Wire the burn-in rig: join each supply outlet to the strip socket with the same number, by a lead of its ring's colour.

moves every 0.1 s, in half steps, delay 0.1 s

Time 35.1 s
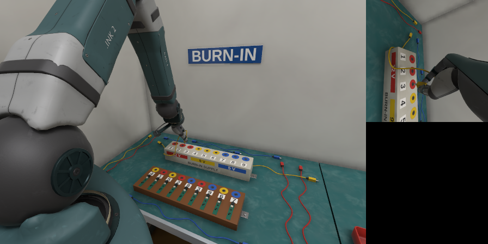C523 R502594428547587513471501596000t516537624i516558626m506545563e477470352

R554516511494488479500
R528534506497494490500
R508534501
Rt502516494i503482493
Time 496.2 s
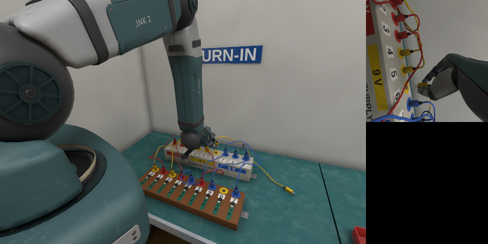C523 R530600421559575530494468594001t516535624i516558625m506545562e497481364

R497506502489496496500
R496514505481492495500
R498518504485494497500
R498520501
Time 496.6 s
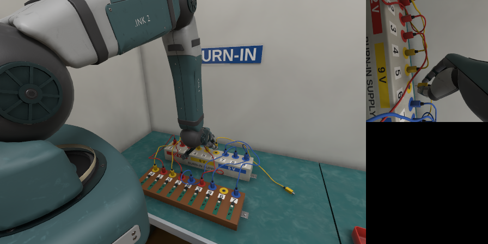C523 R530603421560576525489476597001t516535624i516558625m506545562e496481364

R500518500
R502514499
R500510497
R500508497
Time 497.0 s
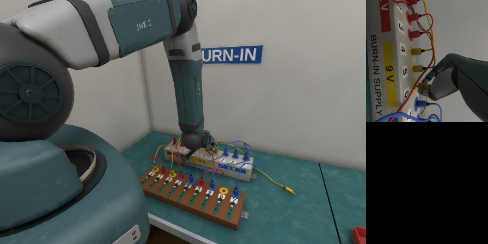C523 R530606421560576525489477597001t516535624i516558625m506545562e497483365

Ri502489496
R500506500t501512496i502487495
Rt501515495i503484494
Rt502517494i503483493
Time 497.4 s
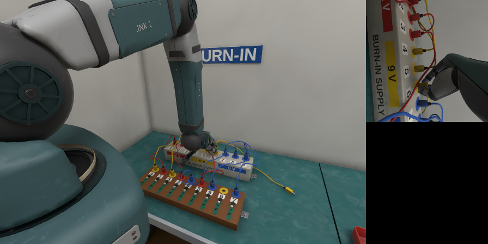C523 R530606421560576525489477597001t515535624i516557625m506545562e497484365

Rt502520493i504480492
R502506499t502521492i504479491
R502508499
hold
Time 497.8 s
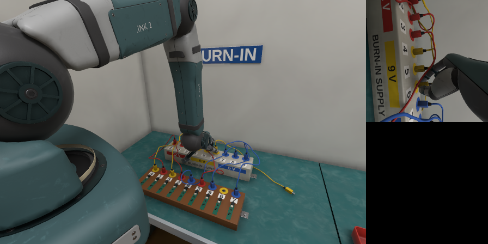C523 R530607421560576525489477597000t512537623i517557625m506545562e497485365

hold
R503502500
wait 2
Rt505514495i503485494m500500502
Rt504503499i501497499m500499507
Rt503495500i499506500m500500507
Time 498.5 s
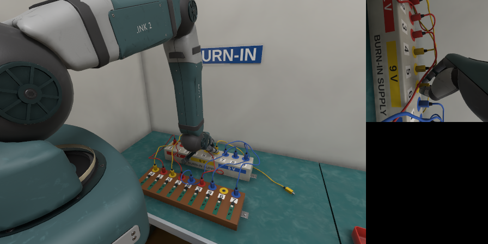C523 R530607421560576525489477597000t512536624i517557625m506545564e497485365

Rt503494501i498507500m500499508
Rt503494501i498506500
Rt501497501i499505501m500499504
Rm500500502
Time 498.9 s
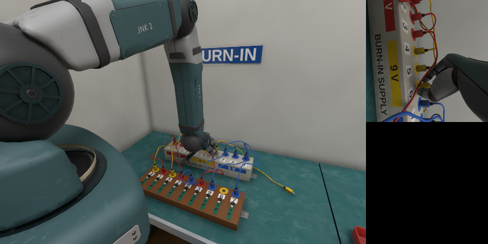C523 R530607421560576525489477597009t515530624i515564625m506543573e497485365

R500498500499500498500
R501492502493498501500
R502486503484498502500t500501500
R502478503475496507500
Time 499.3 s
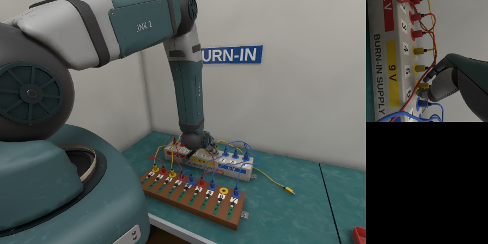C523 R530606421559578522488482598010t515530625i515565626m506543574e496482365

R504474502471494508500i500500499
R504478502475496507500i500498500
R501484502482496503500i500498500
R501492502491498502500
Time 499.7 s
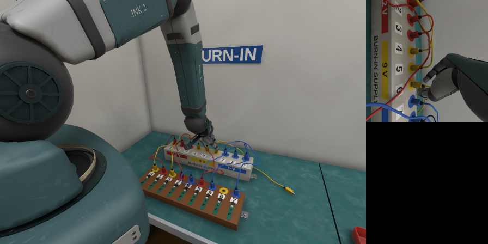C523 R530602421555583509485499599009t515530625i515564626m506544574e495474362

hold
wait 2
R503500500
Rt500506500i501494500
R503502500
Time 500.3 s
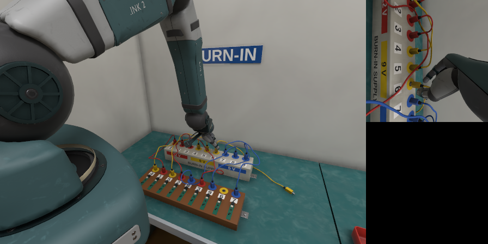C523 R531602421555583509485500599008t515531625i515563626m506544574e495473362

Rt500506500i501494500
Rt500506500i501494500
Rt500506500i501494500
Rt500503499i500497499
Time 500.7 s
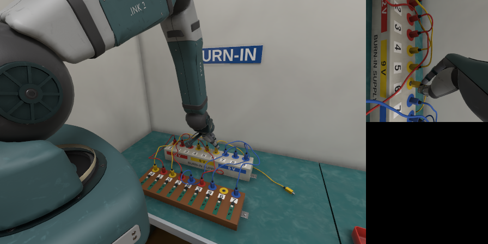C523 R531602421555583509485500599000t515537625i516557626m506544574e495473362

Rt500510497i501491497m500500499
Rt501514495i502485495m500500497
Rt501513496i502489496
R502500499t501512497i501491497m500500497
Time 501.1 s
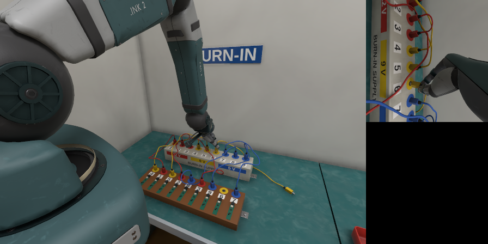C523 R531602421555583509485500599000t515537625i516552626m506544572e495473362

Ri501492498m500500497
Rm500500497
Rm500500497
Rm500500497
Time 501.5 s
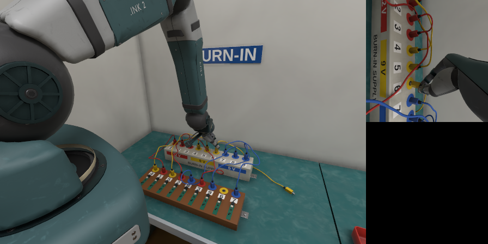C523 R531602421555583508485500599000t515538626i516554626m506544569e495473362

R498500501t501513496i502489496m500500497
R494502502i502488496m500500497
R494504502m500501498
R497506500m500501498
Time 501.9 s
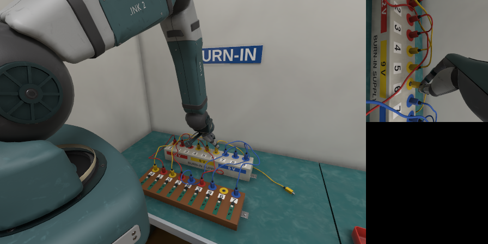C523 R530602422555583509485500599000t514538625i516555626m506544565e495473362

Rt502514495i502486495
R500506497498500501500t503516495i503484495
Rt503517494i503482494m500500499
Rt503519494i504481493
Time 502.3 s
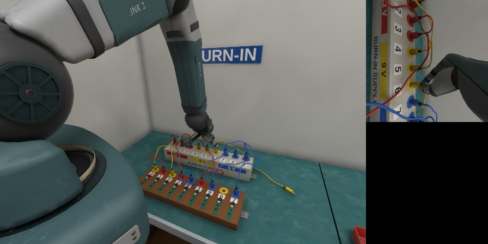C523 R530602422555583509485500599000t514539625i516555627m506545563e495474362

Rt503521493i504479492
Rt503522492
R502506499t503518494i497489495
Rt506512497i501496498m500500501
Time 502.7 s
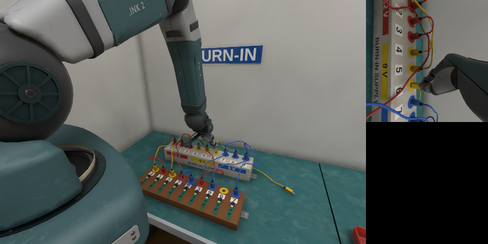C523 R530602421555583508485500599000t509543624i518544623m506545563e495474362

Rt506509498i500498499m500500503
Rm500499504
Rm500499504
hold
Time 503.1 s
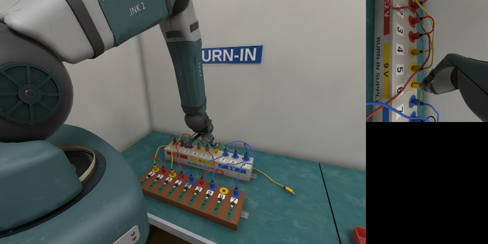C523 R530602421555583508485500599000t509544624i519544623m506544566e495474362

R504504502m500500502
R504506502
R504508502
R504510502
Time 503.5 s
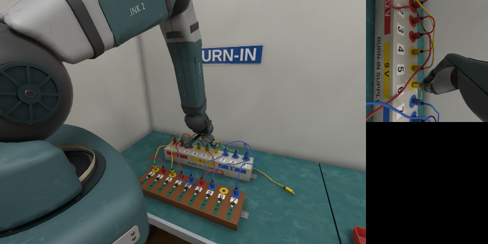C523 R530603421555583508485500599000t508544624i518544623m506544569e495474362

R503510500
R503508500t508510498i500497499
R503508500500500500500t508511497i500496498m500500499
R501508502t508512497
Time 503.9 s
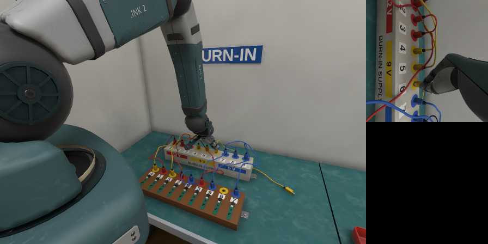C523 R530604420555583508485500599000t507544624i518543623m506544568e495475362

Rt509513496i501494497m500500498
Rt509513496i501493497
Rt509514496i501492497m500500498
Rt510515496i502491496m500500498
Rt510516495i502490495m500500497
